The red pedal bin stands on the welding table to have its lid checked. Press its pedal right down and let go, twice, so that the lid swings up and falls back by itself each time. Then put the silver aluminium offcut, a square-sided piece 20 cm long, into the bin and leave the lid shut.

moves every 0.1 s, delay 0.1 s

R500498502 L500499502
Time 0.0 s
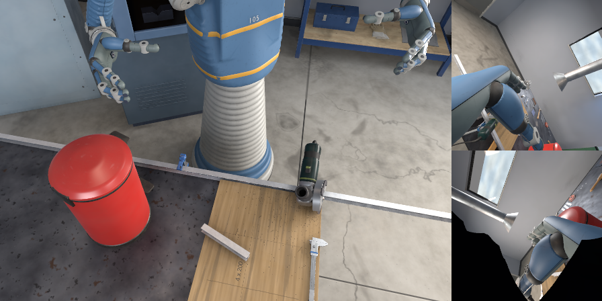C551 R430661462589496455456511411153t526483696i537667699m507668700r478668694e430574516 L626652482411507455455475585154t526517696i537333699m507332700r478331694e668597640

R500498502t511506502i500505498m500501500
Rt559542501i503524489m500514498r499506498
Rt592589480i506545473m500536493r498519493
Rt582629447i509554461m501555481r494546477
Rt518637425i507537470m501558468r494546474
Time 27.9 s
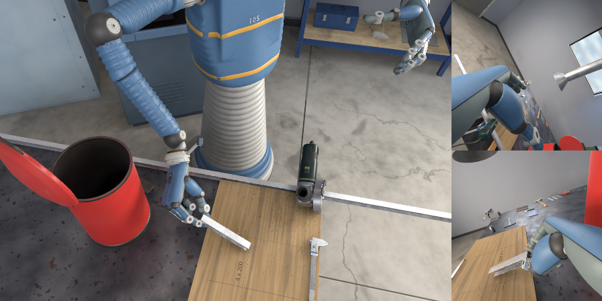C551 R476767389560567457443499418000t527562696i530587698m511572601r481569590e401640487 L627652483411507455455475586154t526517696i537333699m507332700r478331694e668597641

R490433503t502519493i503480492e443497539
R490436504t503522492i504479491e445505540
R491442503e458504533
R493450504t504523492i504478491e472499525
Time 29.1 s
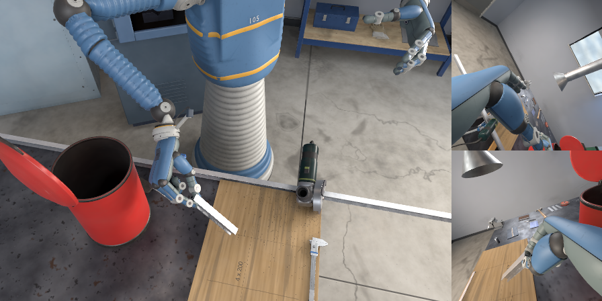C551 R472739390561567458443500418000t526564695i531586698m511572601r481569590e377638505 L626652482411507455455475585154t526517696i537333699m507332700r478331694e668597641

R493469505500503500500
R489453507501505500500e510453507
R486443509501507501500e518435509
R483436509501508501500
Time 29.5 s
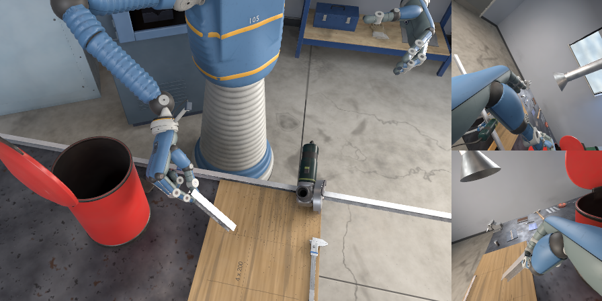C551 R469728391560567455440500420000t526564695i531586698m511572601r481569590e377628509 L626652483411507455455475585154t526517696i537333699m507332700r478331694e668597641

R481432510501509502500
R481435509502508502500
R483442508502507501500e529434519
R486450507501506501500e540432517
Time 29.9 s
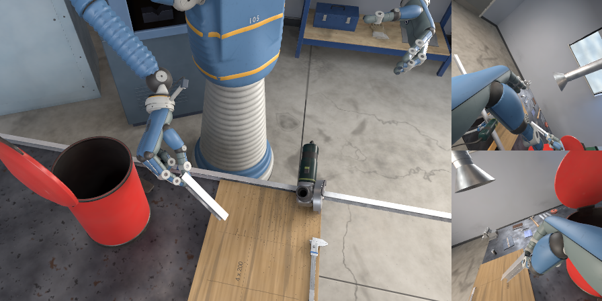C551 R463708393555568451433501426000t526564695i531586698m511572601r481569590e383605517 L626652483411507455455475586154t526517696i537333699m507332700r478331694e668597641

R487454507501506501500e554428516
R488454507501506502500e567425518
R489452507501506502500e575426522
R488450508501506502500e580431525
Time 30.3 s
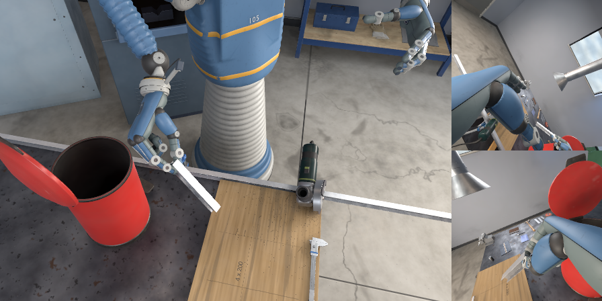C551 R459694395551569448428501431000t526564695i531586698m511572601r481569590e399583525 L626652482411507455455475585154t526517696i537333699m507332700r478331694e668597640

R487448508501507502500t505523491i505476490e585437528
R486446508501507501500e587444530
R484445509501508501500e590451532
R481442510502508502500e592457534
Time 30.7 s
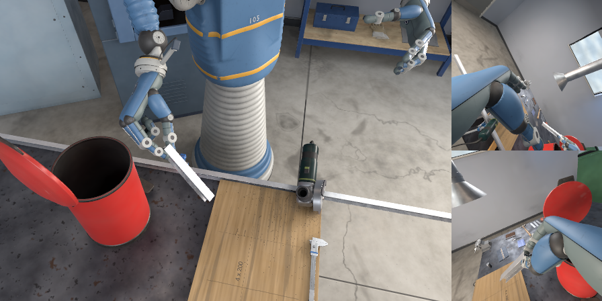C551 R454678397547569446423502436000t529564696i536585698m511572601r481569590e422564536 L627652483411507455455475585154t526517696i537333699m507332700r478331694e668597641

R477441512502509502500e595465535
R470440515501510502500i499475489e600473534
R463443518501512502500e603482530
R454450522501513503500
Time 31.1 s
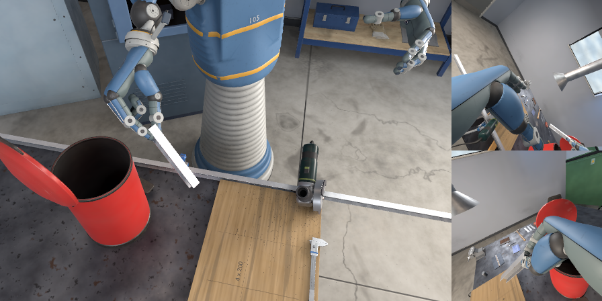C551 R445661401541571443417503444000t526564695i531586698m511572601r481569590e449553550 L626652483411507455455475585154t526517696i537333699m507332700r478331694e668597640

R447459524501513503500
R441473526502513503500
R436487528502513502500
R434500528502512502500
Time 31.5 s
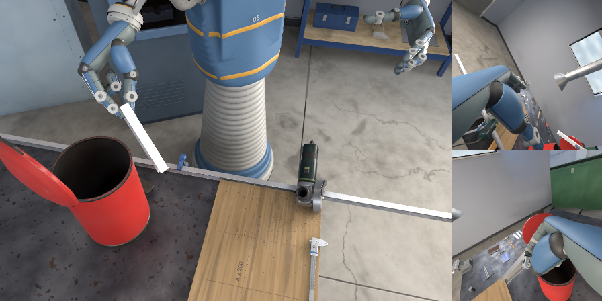C551 R427651408532573439410502456000t526564695i531585698m511572601r481569590e466552556 L627652483411507455455475585154t526517696i537333699m507332700r478331694e668597640

R434510528501511502500t506524491i504476490
R434516528501511502500
R435520528501511501500
R436522527502511501500
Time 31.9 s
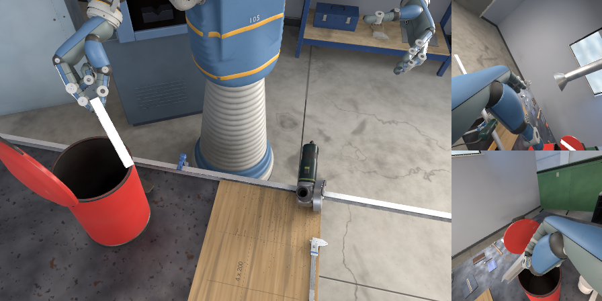C551 R406655416523574437406501467000t526563696i531585698m511572601r481569590e458551557 L626652483411507455455475585154t526517696i537333699m507332700r478331694e668597640

R439525524503510502500
R446532516507509504500
R457538505510508505500
R476540492513506506500
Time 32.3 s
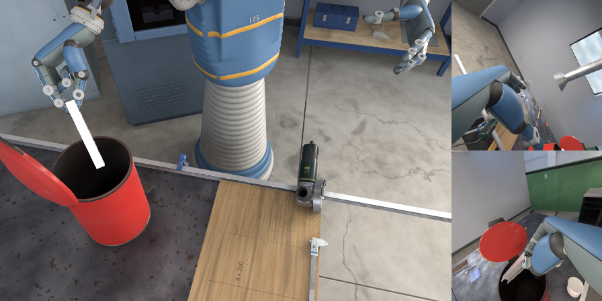C551 R387665422516578439403501475000t526563696i531585698m511572601r481569590e453553550 L626652483411507455454475585154t526517696i537333699m507332700r478331694e668597640

R491538483514505507500e575541416
R502536478515503508500e581550417
R509535475516502508500e578558421
R511537473517502508500e568563427
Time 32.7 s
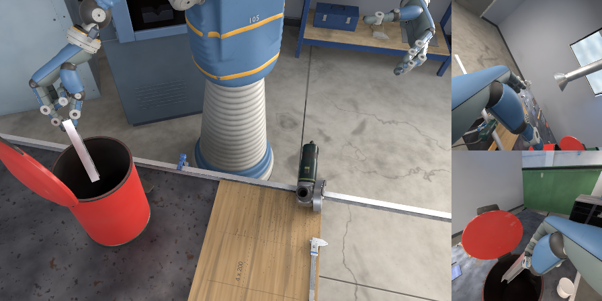C551 R385679415509587452402499479000t527563696i531585698m511572601r481569590e472565526 L627653482411507455454475585154t526517696i537333699m507332700r478331694e668597640

R511540472517502508500e557567433
R510544472516502508500
R510547475514501507500
R509548479512500505500
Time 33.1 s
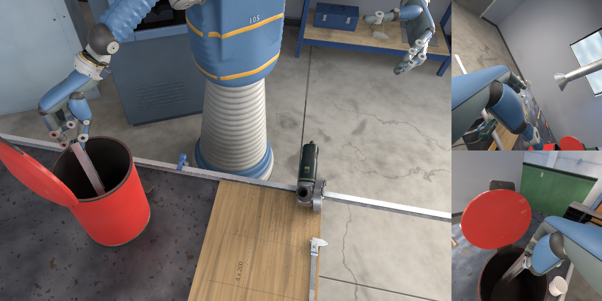C551 R388693407502595470402496480000t527563696i531585698m511572601r481569590e487584507 L626652483411507455454475585154t526517696i537333699m507332700r478331694e668597641

R507546484509500504500
R505544490507500503500
R503542495505500502500
R502541498
